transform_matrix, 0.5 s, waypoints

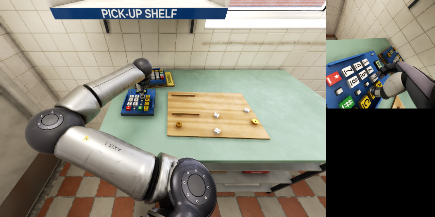R 372 -491 67, -2 3 -100, 58 -82 -4, 31, tips 12 18 105, 20 61 105, 6 62 106, -9 34 55. Base. Head -67 45. Camera 82 -76 458, 28 -65 -70, -92 -39 0
matrix: 0.818 0.575 -0.022 0.372 0.576 -0.817 0.034 -0.491 0.001 -0.040 -0.999 0.067; gripper: 0.031; thumb: 0.012 0.018 0.105; index: 0.020 0.061 0.105; middle: 0.006 0.062 0.106; ring: -0.009 0.034 0.055
base: 0.000 0.000 0.000
head: -1.168 0.778

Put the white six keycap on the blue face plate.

matrix: 0.791 0.611 -0.022 0.340 0.612 -0.791 0.027 -0.496 -0.001 -0.034 -0.999 0.079; thumb: 0.013 0.018 0.105; middle: 0.006 0.062 0.105
